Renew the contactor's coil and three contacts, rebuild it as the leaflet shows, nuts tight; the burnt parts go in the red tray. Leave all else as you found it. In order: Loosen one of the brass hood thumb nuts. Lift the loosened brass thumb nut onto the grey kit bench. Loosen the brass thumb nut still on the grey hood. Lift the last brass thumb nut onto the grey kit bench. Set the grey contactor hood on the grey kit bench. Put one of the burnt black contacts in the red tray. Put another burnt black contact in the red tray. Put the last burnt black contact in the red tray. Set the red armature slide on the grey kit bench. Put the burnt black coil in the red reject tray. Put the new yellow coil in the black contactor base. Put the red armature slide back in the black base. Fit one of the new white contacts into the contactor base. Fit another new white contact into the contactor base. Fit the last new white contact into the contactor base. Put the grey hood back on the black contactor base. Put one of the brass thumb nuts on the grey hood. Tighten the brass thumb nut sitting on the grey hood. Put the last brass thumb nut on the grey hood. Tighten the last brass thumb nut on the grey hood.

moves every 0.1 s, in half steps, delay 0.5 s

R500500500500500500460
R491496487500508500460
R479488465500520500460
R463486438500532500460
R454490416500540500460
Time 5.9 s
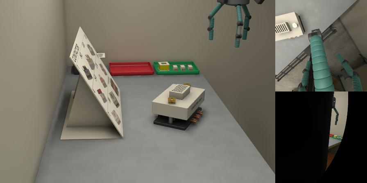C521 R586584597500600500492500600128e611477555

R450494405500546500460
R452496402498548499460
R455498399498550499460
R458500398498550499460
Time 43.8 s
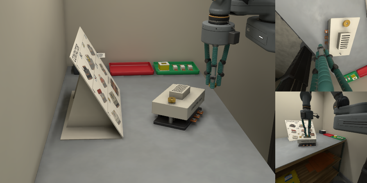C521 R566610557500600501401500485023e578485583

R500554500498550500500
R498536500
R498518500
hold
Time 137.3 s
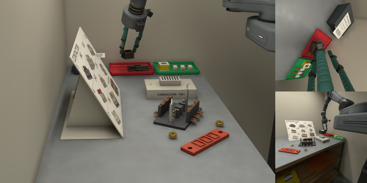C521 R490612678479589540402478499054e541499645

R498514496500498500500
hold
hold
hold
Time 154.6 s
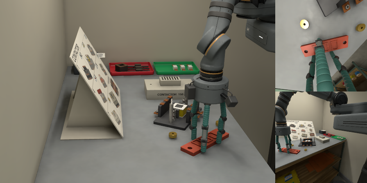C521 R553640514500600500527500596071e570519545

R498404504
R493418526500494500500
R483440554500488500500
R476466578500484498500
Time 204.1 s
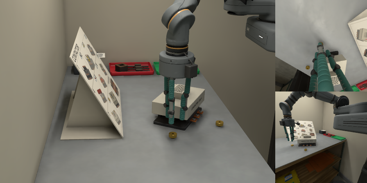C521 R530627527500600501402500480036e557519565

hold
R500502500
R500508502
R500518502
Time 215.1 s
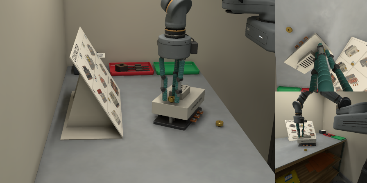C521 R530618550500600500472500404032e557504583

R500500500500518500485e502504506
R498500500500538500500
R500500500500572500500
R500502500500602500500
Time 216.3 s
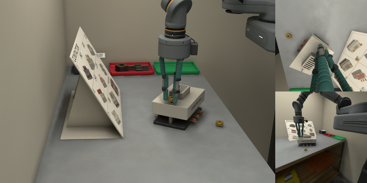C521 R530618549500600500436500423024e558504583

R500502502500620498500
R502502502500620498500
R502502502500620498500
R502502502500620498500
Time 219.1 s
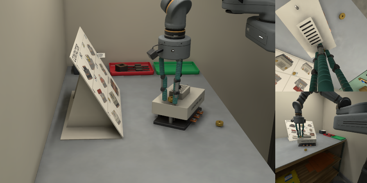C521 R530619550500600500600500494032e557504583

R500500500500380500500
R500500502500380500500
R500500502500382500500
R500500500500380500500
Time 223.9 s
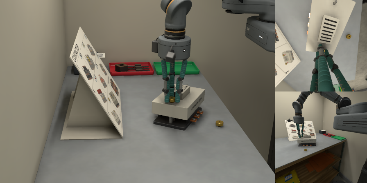C521 R530619550500600500591500541023e557504583

hold
hold
R500498502500484500510
R500498502500462500508
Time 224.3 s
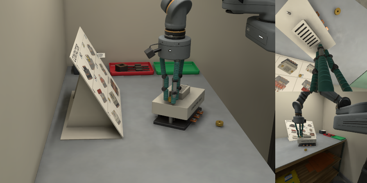C521 R530619550500600500590500457023e557504582

R500498500500428500500
R500500498500396500500
R500500498500382500500
R500500500500382500500
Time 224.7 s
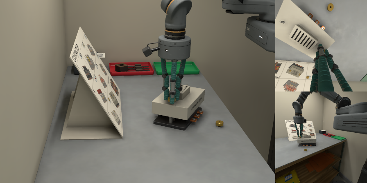C521 R530619550500600500585500447023e557504582

R500500500500382500500e502506506
R500500500500380500500
R500500502500380500500
R500500500500380500500
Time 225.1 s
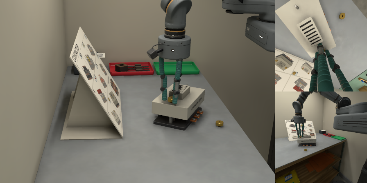C521 R530619550500600500600500495032e557504582

R500500500500380500500
R500500500500380500500
R500500500500382498500
R500500500500380498500
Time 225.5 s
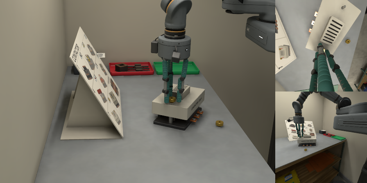C521 R530619550500600500567500574032e557504583

R500500500500380500500
R500500500500382500500
R500500500500380500500
R500500500500380500500
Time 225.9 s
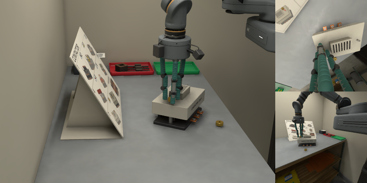C521 R530619550500600500484500599032e558504583

R500500500500382500500
R500500500500380500500
R500500500500380500500
R500500500500382500500
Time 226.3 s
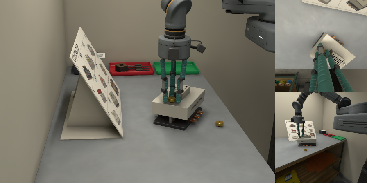C521 R530619550500600500413500549032e557504583

R500500500500380500500
R500500500500380500500e500508504
R500500500500380500500
R500500502500388500500
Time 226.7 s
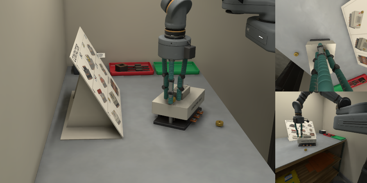C521 R530619550500600500407500462032e557504583

R500500500500430500500
hold
R500500500500496500500
hold
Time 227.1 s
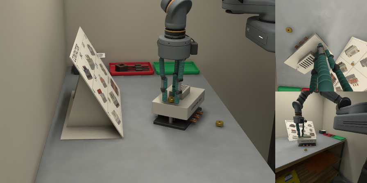C521 R530619549500600500471500404032e557504583

hold
R500500500500516500485
R500500500500538500500
R500500500500572500500
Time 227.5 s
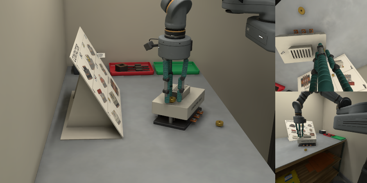C521 R530619550500600500524500403032e558505583

R500500500500602500500
R500500500500616500500
R500502500500620500500
R500502500500620500500
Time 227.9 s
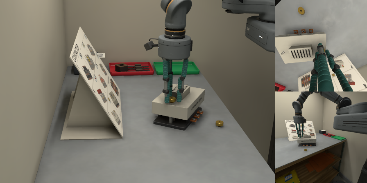C521 R530619550500600500520500402032e558505583

R500500500500618500500
R500500500500618500500
R500500500500620500492e500506502
R500500500500620500500
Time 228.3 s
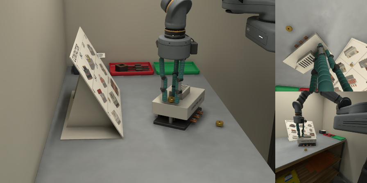C521 R530619550500600500454500411031e557504583

R500500500500620500500
R500500500500620500500
R500500500500620500500
R500500500500620500500
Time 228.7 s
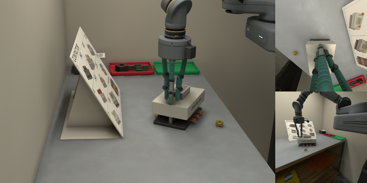C521 R530619550500600500402500480024e557504583

R500500500500620500500
R500500500500620500500
R500500500500620500500
R500500500500620500500
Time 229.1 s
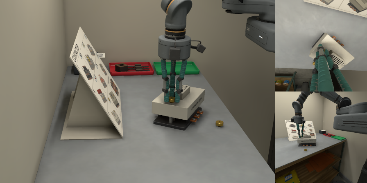C521 R530619550500600501424499564024e557504583

R500500500500618500500e502502506
R500500502500620500500
R500500502500620500500
R500500502500620500500
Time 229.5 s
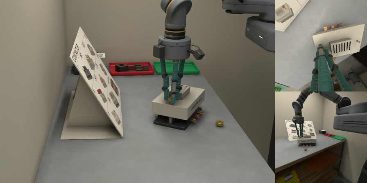C521 R530619550500600500502500600024e557504582

R500500502500622500500
R500500502500622500500
R500500502500610500500
R500500502500570500500
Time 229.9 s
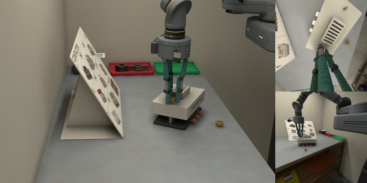C521 R530619550500600500579500561024e557504583

hold
R500500502500504500500
hold
R500500502500496500510
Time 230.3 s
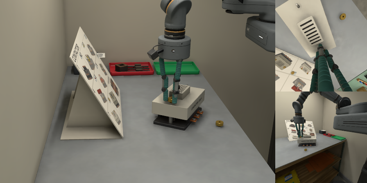C521 R530619550500600500597500475024e557504583

R500500502500484500508
R500500500500464500500
R500500498500430500500
R500500498500400500500
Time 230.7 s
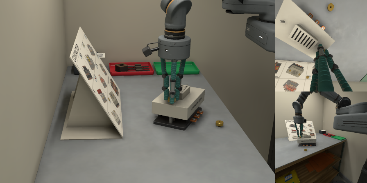C521 R530619550500600500585500447024e557504582

R500500500500386500500
R500500500500384500500
R500500500500382500500
R500500500500384500500
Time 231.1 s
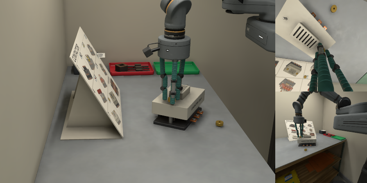C521 R530619550500600500591500458032e557504582

R500500500500384500500e502506506
R500500500498384500500
R500500500498382500500
R500500500500382500500
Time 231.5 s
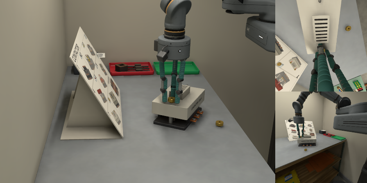C521 R530619550500600500593500536032e557504582

R500500498502384500500
R500500500500384500500
R500500500500384500500
R500500502500382500500
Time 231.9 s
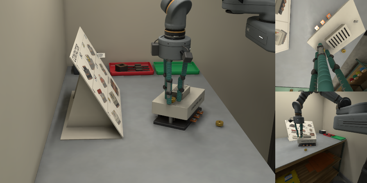C521 R530619550500600500533500594032e557505583

R500500500500384500500
R500500500500384500500
R500500500500384500500
R500500500500384500500
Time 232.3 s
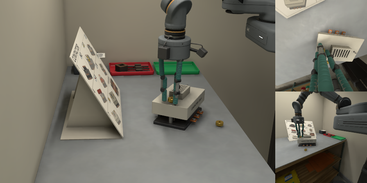C521 R530619549500600500449500586032e557504583

R500500500500384500500
R500500500500384500500
R500500500500384500500
R500500500500384500500
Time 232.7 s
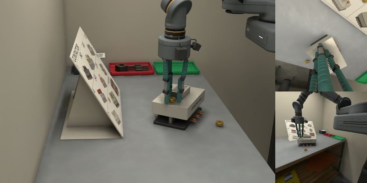C521 R530619550500600500401500516032e557504583

R500500500500382502500
R500500500500390502500
R500500500500432500500
R500500500500476500500
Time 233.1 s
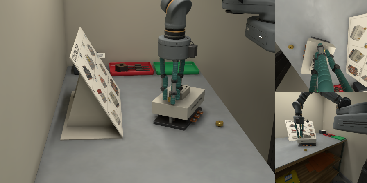C521 R530619550500600500425500434032e557504583

hold
hold
R500500500500518500485
R500500500500538500500e500506502
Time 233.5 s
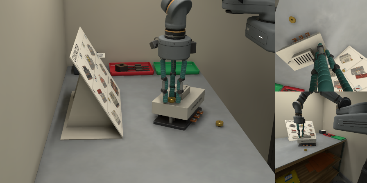C521 R530619550500600500500500400032e557504583

R500500500500568498500
R500500498500596500500
R500500498500612500500
R500500498500614500492
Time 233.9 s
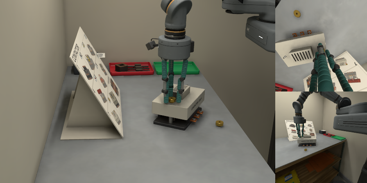C521 R530619550500600500511500401032e557504583

R500500500500614500500
R498500500500614500500
R498500500500614498500
R498500500500614500500e500504504
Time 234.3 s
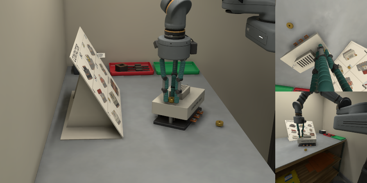C521 R530619550500600500463500407024e557505583

R498500500500614500500
R498500500500614500500
R500500500500614500500
R500500500500614500500
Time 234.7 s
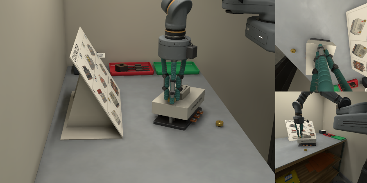C521 R530619550500600500406500467024e557504583

R500500500500614500500
R500500500500614500500
R500500502500614500500
R500500502500614500500
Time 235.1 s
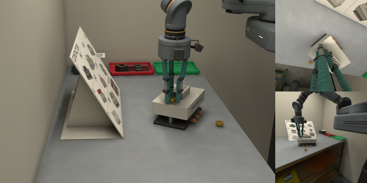C521 R530619550500600500413500549024e557505583

R500500500500614500500
R500500500500606500500e500506502
R500500500500566500500
R500500500500524500500
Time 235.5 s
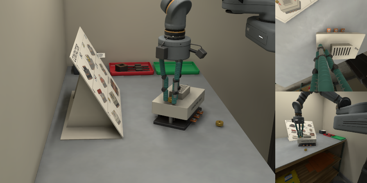C521 R530619549500600500480500598024e557504582

hold
hold
R500500500500538500490
R500500500500576500500
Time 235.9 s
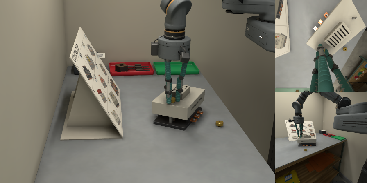C521 R530619550500600500559500581024e557504583

R500500500500586500500
R500500500500578500500
R500500500500568500500
R500500500500556500500
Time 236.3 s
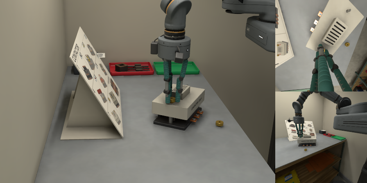C521 R530619550500600500567500574024e557505583

R500500500500534500500
hold
hold
R500500500500504500513
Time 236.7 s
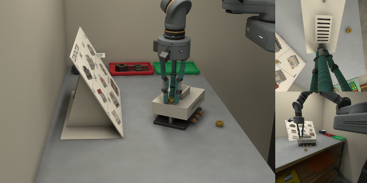C521 R530619550500600500596500526023e557504583

hold
hold
hold
R500498500
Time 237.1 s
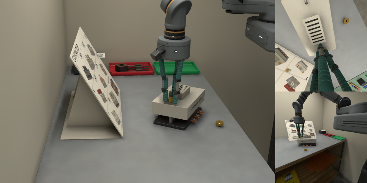C521 R530619550500600500600500501023e557504582

R500482500500494500500
R502464500500484500500
R512448500500456500500
R528444499500428500500
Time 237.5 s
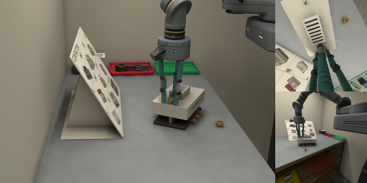C521 R530619550500600500600500500037e557504582

R552460499500410500500
R574482501502404500500
R584496500502404500500
R586500500500404498500
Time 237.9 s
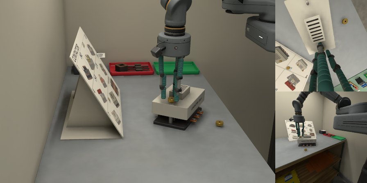C521 R530615550500600500600500505037e558502584

R586500500500404498500
R584504500502404498500
R576520501502404498500
R564540499500406498500
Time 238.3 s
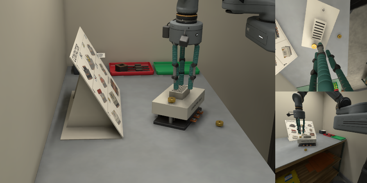C521 R541607549499600500578501562037e566494586

R546562499500404498500e516530476
R530576501500404498500
R516578502500410498500
R508572500500420500500
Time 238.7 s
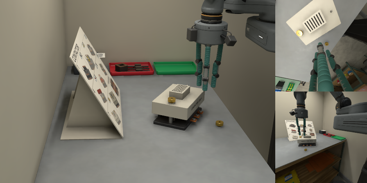C521 R559607549499600500516500599037e576490586

R502558498498440500500
R500542500498460500500
R500522502500482500500
R500506500
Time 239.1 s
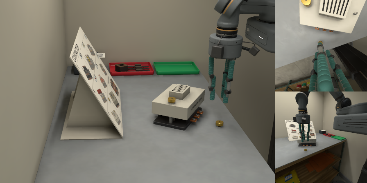C521 R570619549500600500447500585037e580496579

hold
hold
R498508500498500500500
R498520502
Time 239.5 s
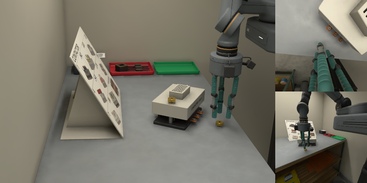C521 R571632549500600500414500552037e578505573

R498528500
R500528500
R500518500
hold
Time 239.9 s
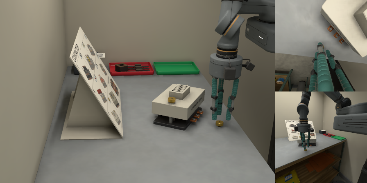C521 R571633549500600500413500550037e578506572

hold
hold
R500500500500500500481
hold
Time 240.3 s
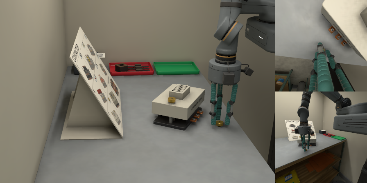C521 R571638549500600500413500550037e577510570

hold
hold
hold
hold
